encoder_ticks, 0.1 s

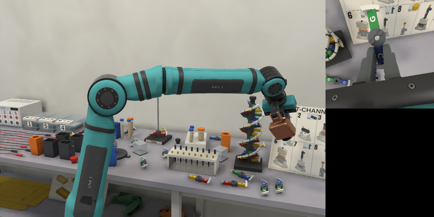R joints 47 8 84 25 56 114, 665 -524 253, 62 -15 -77, 10 -96 26, 13. Base. Camera -494 -777 590, 78 57 -25, 58 -81 -1
2577,2137,3006,2331,2685,3350,13,0,0,2048

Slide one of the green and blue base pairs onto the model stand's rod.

2534,2105,2983,2316,2669,3362,0,0,0,2048
